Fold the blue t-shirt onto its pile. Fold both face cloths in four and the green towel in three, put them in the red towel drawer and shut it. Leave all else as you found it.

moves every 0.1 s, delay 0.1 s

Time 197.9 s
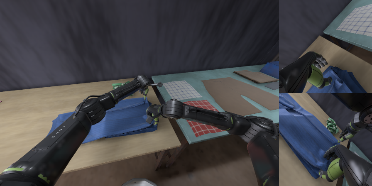C540 R518619332500600500455500589042t515518624i521575625m504576625r487575622l472577609e603578292 L507618386500600500495500400041t515482624i521425625m504425625r487424621l472423610e449575310 E500540

R480482496 L480481494
R476485495 L476484493
R473487495 L473487491
R472489494e475495517 L472489490
R475491494501500500500 L474491491e475497498
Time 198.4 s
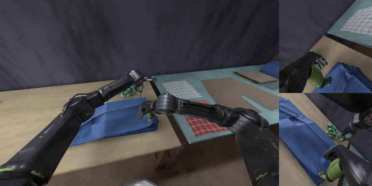C540 R507612330500600500455500589042t515518624i521575625m504576625r487575622l472577609e592576300 L497611383500600500495501400041t515482624i521425625m504425625r487424621l472423610e435574309 E500540

R479492495 L478492493
R484493497 L484493495
R489495497 L489495496
L494497497
R499499499
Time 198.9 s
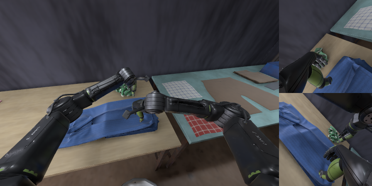C540 R498609328500600500455500589042t515518624i521575625m504576625r487575622l472577609e585575304 L487608380501600500495500400041t515482624i521425625m504425625r487424621l472423610e427573308 E500540

R500499499
hold
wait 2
L501498499
hold
R501500499
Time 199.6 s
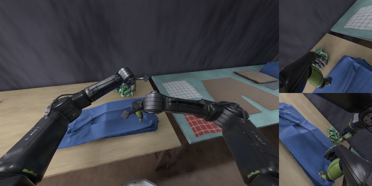C540 R498609328500600500455500589042t515518624i521575625m504576625r487575622l472577609e584575304 L488607380500600500495500400041t515482624i521425625m504425625r487424621l472423610e427573308 E500540

hold
L500499499
hold
B500502500
B498508500
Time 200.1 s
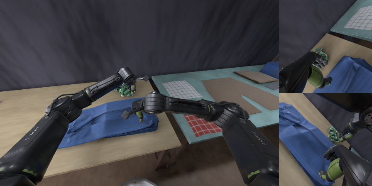C540 R498609328500600500455500589042t515518624i521575625m504576625r487575622l472577609e584575304 L487607380500600500495500400041t515482624i521425625m504425625r487424621l472423610e427573308 E500540

B496517500
B494526500
B493535500
B491542500
B490548499
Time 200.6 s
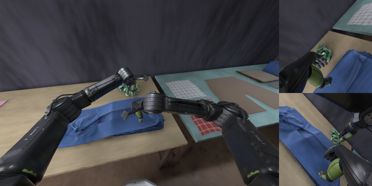C540 R498609328500600500455500589042t515518624i521575625m504576625r487575622l472577609e586575305 L487608380500600500495500400041t515482624i521425625m504425625r487424621l472423610e429573308 E500540

B489554499
B488559500
B487561500
B486564500
B486565500
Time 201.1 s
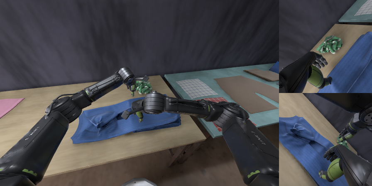C540 R498609328500600500455500589042t515518624i521575625m504576625r487575622l472577609e588575305 L487608380500600500495500400041t515482624i521425625m504425625r487424621l472423610e430573309 E500540

B487564500
B487562500
B487560499
B488556499
B490550500
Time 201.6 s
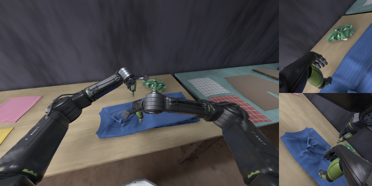C540 R499609328500600500455500589042t515518624i521575625m504576625r487575622l472577609e585575304 L488607380501600500495500400041t515482624i521425625m504425625r487424621l472423610e428573308 E500540

B491543500
B492536500
B494528500
B496520500
B498511500
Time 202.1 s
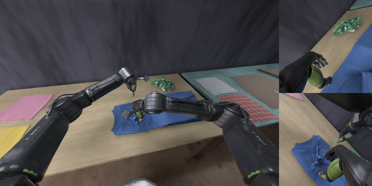C540 R499609329500600500455500589042t515518624i521575625m504576625r487575622l472577609e587575304 L488607380501600500495500400041t515482624i521425625m504425625r487424621l472423610e429573308 E500540

hold
hold
hold
hold
R498498498
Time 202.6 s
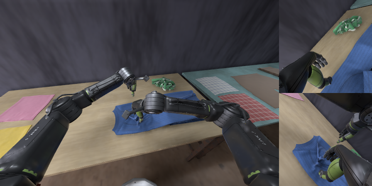C540 R498609328500600500455500589042t515518624i521575625m504576625r487575622l472577609e584575304 L487607380500600500495500400041t515482624i521425625m504425625r487424621l472423610e426573308 E500540

hold
hold
hold
R496501498 L496501498
R491503497 L491503496
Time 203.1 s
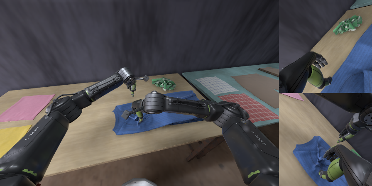C540 R498609328500600500455500589042t515518624i521575625m504576625r487575622l472577609e584575304 L487608379500600500495500400041t515482624i521425625m504425625r487424621l472423610e426573308 E500540

R484505496 L484505495
R480506496 L480507494
R475508495 L476510493
R472510494 L473512492
R472512494 L471513492
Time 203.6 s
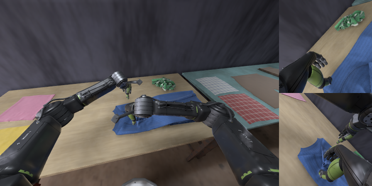C540 R486614326500600500455500589042t515518624i521575625m504576625r487575622l472577609e573579307 L476613376500600500495500400041t515482624i521425625m504425625r487424621l472423610e416577303 E500540

R473513494 L472514492
R474515493 L474515492
R475516494e476508500 L477517493
R479516495e481505500 L481516494
R484515495e485508498 L485514495500500501500
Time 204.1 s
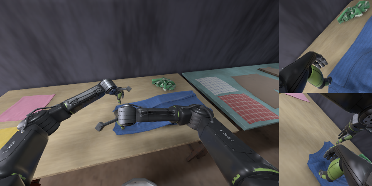C540 R472623324500600500455500589042t515518624i521575625m504576625r487575622l472577609e559583308 L462622373501600500495500400041t515482624i521425625m504425625r487424621l472423610e405581296 E500540

R489512496e490507498 L489511497
R493508497 L493508498
R497503498 L497504498
hold
hold
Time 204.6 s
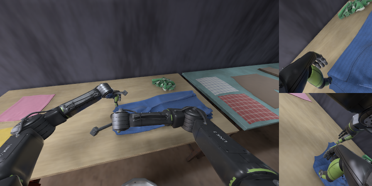C540 R468627323500600500455500589042t515518624i521575625m504576625r487575622l472577609e556585307 L458626372500600500495500400041t515482624i521425625m504425625r487424621l472423610e403583294 E500540

hold
hold
hold
R502499500
L502498500
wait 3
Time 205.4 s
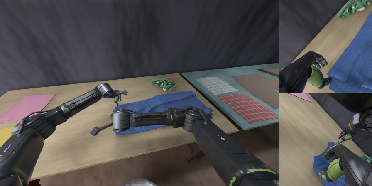C540 R469627323500600500455500589042t515518624i521575625m504576625r487575622l472577609e556585307 L459626372500600500494500400041t515482624i521425625m504425625r487424621l472423610e403583294 E500540

R502502499 L501502498e500498501
R504506499 L502506499
R506510499 L504509499
R507513499 L505512499
R507514499 L504513499
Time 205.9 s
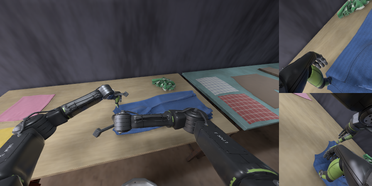C540 R471631323500600500455500589042t515518624i521575625m504576625r487575622l472577609e558587306 L460630372500600500494500400041t515482624i521425625m504425625r487424621l472423610e404584294 E500540

R507514499 L504513500
R506511499 L504510500
R504507499 L504507499
R502503499
hold
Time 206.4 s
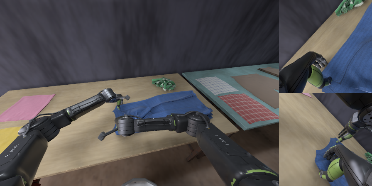C540 R473637323500600500455500589042t515518624i521575625m504576625r487575622l472577609e561590304 L461636372500600500494500400041t515482624i521425625m504425625r487424621l472423610e406587294 E500540

R501499499
hold
L500499499500499500500
R501500499 L500500499
R501502499 L501502499
R501503499 L501502499
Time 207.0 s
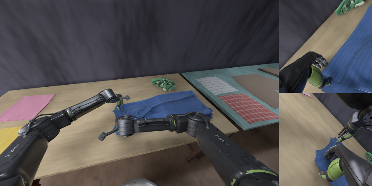C540 R473638323500600500455500589042t515518624i521575625m504576625r487575622l472577609e561591304 L461637372500600500495500400041t515482624i521425625m504425625r487424621l472423610e406587294 E500540

R501502499 L501502499
R501502499 L501502499
R501503499 L501502499
R501503499 L501502499
R501502499 L501502499
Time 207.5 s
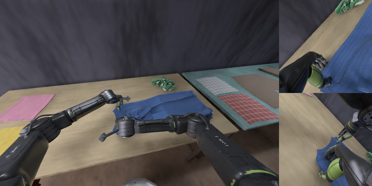C540 R473639323500600500455500589042t515518624i521575625m504576625r487575622l472577609e561592304 L461638373500600500495500400041t515482624i521425625m504425625r487424621l472423610e406588294 E500540

R501502499m500499500
hold
hold
Rt500504500i500496500m500496500r500495500l500494500 Lt500495500i500504500m500504500r500505500l500503500
L501500499
R501501499499499500500t500504500i500496500m500496500r500495500l500494500 L501501499i500504500m500504500r500505500l500503500
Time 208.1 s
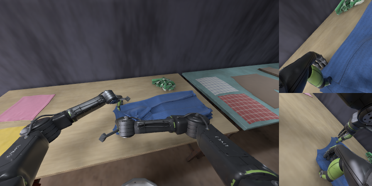C540 R473639323500600501455499589036t515521624i521573625m504572625r487571622l472572609e561592304 L461638373500600500495500400036t515479624i521428625m504429625r487428621l472425610e406588294 E500540

Rt500503500i500496500m500496500r500495500l501494500 L501502499t500496500i500504500m500504500r500505500l500504500
R501502498t500503500i500496500m500496500r500495500l501494500 Lt500496500i500504500m500504500r500505500
R501503498t500503500i500496500m500496500r500495500l500495500 Lt501495500i500504500m500504500r500505500l500504500
Rt500503500i500496500m500496500r500495500l500496500 Lt501495500i500504500m500504500r500505500l500505500
Rt500504500i500495500m500496500r500495500l500496500 Lt501494500i500504500m500504500r500505500l500506500
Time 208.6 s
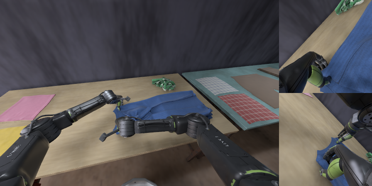C540 R472639324499600501454499589029t515525624i521569625m504569625r487565622l472565609e561592304 L461638373500600499495499400029t514478625i521433625m504434625r487435621l472431610e406588294 E500540

Ri500495500m500495500r500494500l500496500 L500502500501500500500t501499500i500504500m500504500r500505500l500506500
Rt500498500i500495500m500495500r500494500l500496500 Li500504500m500505500r500505500l501506499
Ri500494500m500495500r500494500l500496500 Li500505500m500505500r500505500l501507500
Ri500494500m500495500r500494500l500496500 Li500505500m500505500r500505500l500506500
Ri500494500m500495500r500494500l500496500 Li500505500m500505500r500505500l500505500
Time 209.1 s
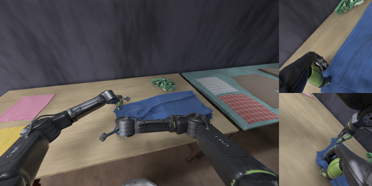C540 R472639324499600501454499589024t515524624i521563626m504563626r487555622l472558609e561592304 L461638373500600500495500400023t515479625i521441625m504442625r487444622l472442610e406588294 E500540

R502504497i500493499m500494499r500494499l500495500 Li500505500m500505500r500505500l500506500
Ri500492499m500494499r500494499l500495500 Li500505500m500505500r500505500l500506500
R502503497i500497499m500494500r500494500l500495500 Li500506500m500505500r500505500l500506500
Rm500496500l501495500 Li500506500m500505500r500505500l500505500
Rm500495500 Li500506499m500505500
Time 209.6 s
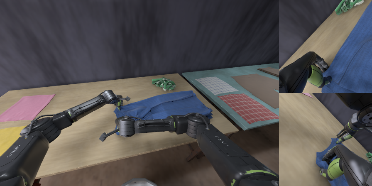C540 R472639324499600501454499589019t515524624i521560626m504556626r487548622l472551609e561592304 L461638373500600500495500400016t515479625i521447626m504449626r487451622l472450610e406588294 E500540

Rm500494499 Lt500494500m500501500
R502504497m500494500 Lt501480496i499508497m500503498
Rt500504500m501499500r500504499l500502500 Lt503467491i498514494m500507496
R502503497t501516497i500492498m501496498l500503500 Lt504461485i498518491m501510495
Rt502529492i499485495m501493496r500502500
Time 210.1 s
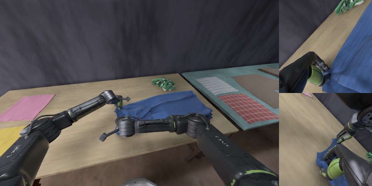C540 R473639324500600501454499589012t515529624i521558625m504554626r487550621l473551609e561592304 L461638373500600500495500400003t515471624i519453625m504453624r487453622l472451610e406588294 E500540

Rt504533487i499481493m501489495l500501500 Lt504466486i499518491m501509496
R501503497t503525489i499485494r500498500l500499500 Lt504466486
Rt503525488m501488495r500497500l500498500
Ri499484493m500488495l500497500 Lt503465485m497509495
R501504497t503526488i499483493m500487495l500498500
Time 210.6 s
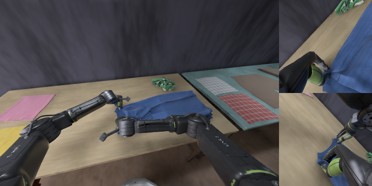C540 R473639324500600501454499589000t516538622i525552624m504552625r487548622l473549609e561592304 L461638373500600500495500400002t516470624i521453625m508453625r487453622l472451610e406588294 E500540

hold
Rt503527488m501487495
R501503496t503528487m500487494
Rm499486494
Ri493486494
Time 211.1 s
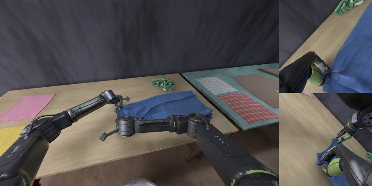C540 R473639324500600501454499589000t517538623i527550624m509551626r487547622l473549609e561592304 L461638373500600500495500400002t516470624i521453625m508453625r487453622l472451610e406588294 E500540

hold
hold
Rt502529486
hold
R500503496499500500500
L500501500
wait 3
R501500497 L500498499
R501496497 L500494500
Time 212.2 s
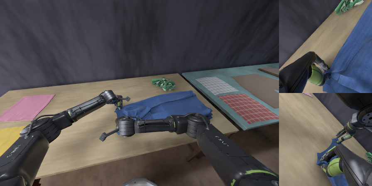C540 R473639324500600500455500589000t517538623i527549625m509551627r487547622l473549609e561592304 L461638372500600500495500400002t516470624i521453625m508453625r487453622l472451610e406588294 E500540

R501491497 L501489501
R502486497499500501500 L502484501
R505481498 L504480500500500502500
R507479500499500502500 L506477501500501503500
R508479500498499504500 L508477502500501504500
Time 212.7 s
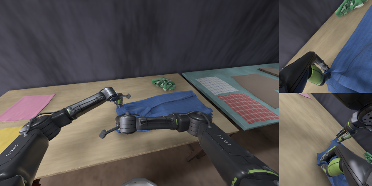C540 R475631323498600499455500589000t517538623i527549625m509552627r487547622l473549609e563589305 L463631373498600499494499400002t516470624i521453625m508453625r487453622l472451610e407585296 E500540

R510479501498499505500 L510478503499500505500
R511479502498500506500 L511477503499500506500
R511480501499500506500e518492500 L511477503500500506500
R512481501499500506500 L512479503499500506500
R513483502498500506500 L514481504499500507500
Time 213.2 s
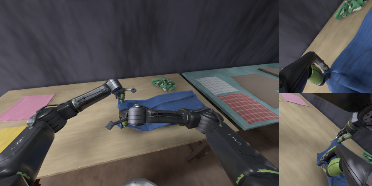C540 R480621325488599497454497589000t517538623i527549625m509552627r487547622l473549609e573585305 L468620374488599497494497400002t516470624i521453625m508453625r487453622l472451610e414579302 E500540

R516485502498500507500 L516483504499500508500
R518487502498500509500 L518485504499500509500
R519488502498500509500 L520486505499500509500
R520489502498500509500 L520486505499500509500
R520489502498500509500 L519486505499500509500t503465485
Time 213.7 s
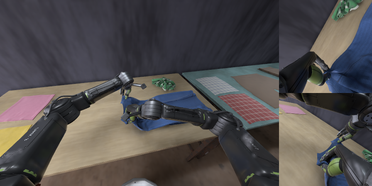C540 R488614326472596494455493589000t517538623i527549625m509552627r487547622l473549609e587585299 L477613377473596494495493400002t516470624i521453625m508453625r487453622l472451610e428573308 E500540

R519489503498500508500 L519487504499500509500e534484509
R516490502498500507500 L517488504499500508500e532484507
R514492502498500507500 L513489504499500507500
R510494501498500505500 L509492503500500505500
R507496500499500503500 L506494501500500504500
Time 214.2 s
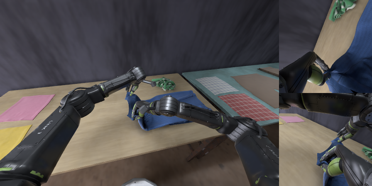C540 R497609328459591491457490590000t517538623i527549625m509552627r487547622l473549609e598585292 L485608379459591491496489401002t516470624i521453625m508453625r487453622l472451610e443566311 E500540

L503496500
hold
hold
hold
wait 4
R499499498499499500500
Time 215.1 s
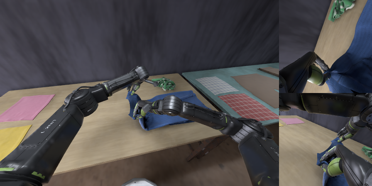C540 R497608329458591491457489590000t517538623i527549625m509552627r487547622l473549609e600585292 L485607379458590491497489401002t516470624i521453625m508453625r487453622l472451610e445565311 E500540

R500499499499499502500 L499498501500499502500
R501499500499500504500 L501498501500499504500
R502499500499500506500 L503497500499500506500
R503499500498500508500 L504497500499500508500
R505498501498500510500 L505497500499500510500e524490498
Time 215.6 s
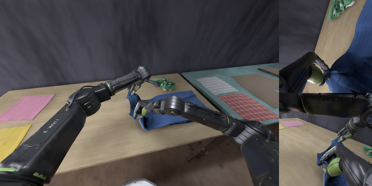C540 R498608329452587489457488589000t517538623i527549625m509552627r487547622l473549609e603586288 L486607379452587489498487401002t516470624i521453625m508453625r487453622l472451610e451564311 E500540

R505498502498500511500 L505497500498500511500e529487497
R504499501497500510500 L504497500499500510500
R503499501497500509500 L504498499499500509500
R502499501498500507500 L502498499499500507500
R501499500499500505500 L501497499499500505500
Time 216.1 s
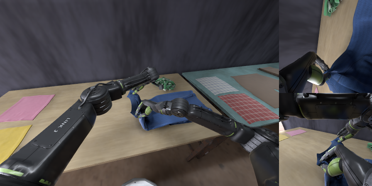C540 R500607330436576485460484590000t517538623i527549625m509552627r487547622l473549609e608588282 L489606379436576486501483401002t516470624i521453625m508453625r487453622l472451610e464561309 E500540

hold
hold
hold
hold
B501497500
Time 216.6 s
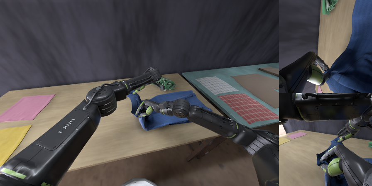C540 R500607330435574485460483590000t517538623i527549625m509552627r487547622l473549609e608588281 L489605379435574486502483401002t516470624i521453625m508453625r487453622l472451610e466560309 E500540

B502491500
B503483500
B505475500
B507468500
B509462500
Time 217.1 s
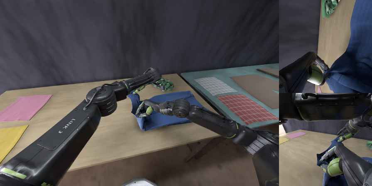C540 R501607331435574485460483590000t517538623i527549625m509552627r487547622l473549609e611588282 L489605380435575486502483401002t516470624i521453625m508453625r487453622l472451610e469561310 E500540

B510457501
B510452501
B511447500
B512444500
B513441500
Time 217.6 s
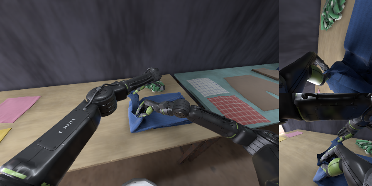C540 R501607330435574485460483590000t517538623i527549625m509552627r487547622l473549609e612588282 L489606379435574486502483401002t516470624i521453625m508453625r487453622l472451610e470560310 E500540

B513439501
B513440501
B513440500
B513441500
B513444500
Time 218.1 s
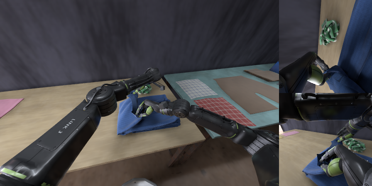C540 R500607330435574485460483590000t517538623i527549625m509552627r487547622l473549609e608588282 L489606379435574486502483401002t516470624i521453625m508453625r487453622l472451610e466560309 E500540

B512448500
B510451500
B509456501
B508462501
B507468500
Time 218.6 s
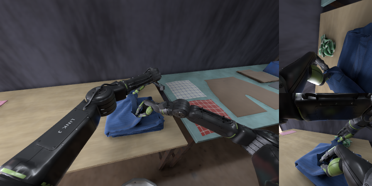C540 R500607330434574485460483590000t517538623i527549625m509552627r487547622l473549609e609589282 L488605379434574486502483401002t516470624i521453625m508453625r487453622l472451610e467560309 E500540

B506475500
R498499499 B504483500
B502490500
Lt503465485
hold
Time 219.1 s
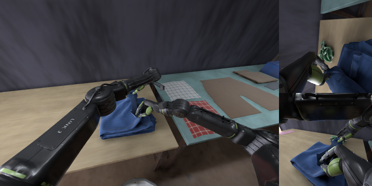C540 R500607330434574485460483590000t517538623i527549625m509552627r487547622l473549609e607589282 L488606379435574486502483402002t516470624i521453625m508453625r487453622l472451610e465560309 E500540

hold
hold
hold
hold
hold
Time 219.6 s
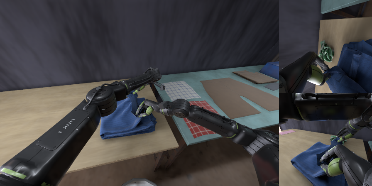C540 R500607330435574485460483590000t517538623i527549625m509552627r487547622l473549609e608588281 L489606379435574486502483402002t516470624i521453625m508453625r487453622l472451610e466560309 E500540

hold
R500500499 L500500499
R503502500 L503502499
R506504500 L505504499
R507505500500501500500 L506505500
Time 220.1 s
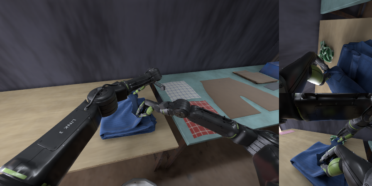C540 R502608331435574485460483590000t517538623i527549625m509552627r487547622l473549609e609588280 L490607380435574486502483402002t516470624i521453625m508453625r487453622l472451610e469561308 E500540

R508506500 L508506501500501500500
R509507501 L509507501
R509508501501500499500 L509509500501500499500
R508509500501500498500 L507510500
R506510500501500497500 L505511499502499498500
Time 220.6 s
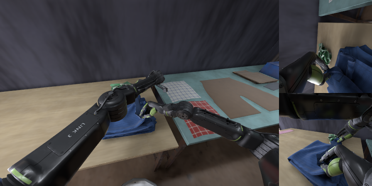C540 R507612332435575486461483590000t517538623i527549625m509552627r487547622l473549609e612588277 L495611381435575486501483401002t516470624i521453625m508453625r487453622l472451610e480563303 E500540

R505511500501500497500 L504510498503498497500
R504510500500500497500 L501506498502499497500
R503507500500500497500
R501503499
L499498498
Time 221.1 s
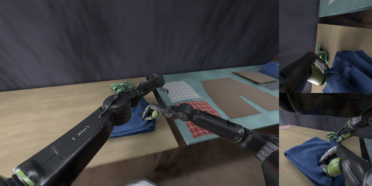C540 R510618333439578487460484590000t517538623i527549625m509552627r487547622l473549609e613588276 L497615381438577487502485401002t516470624i521453625m508453625r487453622l472451610e480565303 E500540

hold
hold
hold
R497499499 L497499498 B500499500
R495499498 L495499498 B501497500
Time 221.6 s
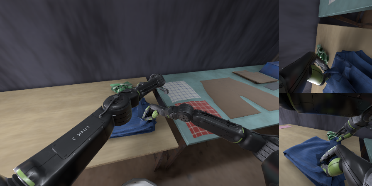C540 R510618332439578487460484590000t517538623i527549625m509552627r487547622l473549609e613588276 L497615381438577487502485401002t516470624i521453625m508453625r487453622l472451610e480565303 E500540

R494499497 L493498497 B501495500
R493499497 L492498497 B501493500
R491499497 L490498497 B502491500
R489499496 L488498497 B503490500
R487499497 L486499497 B503488500
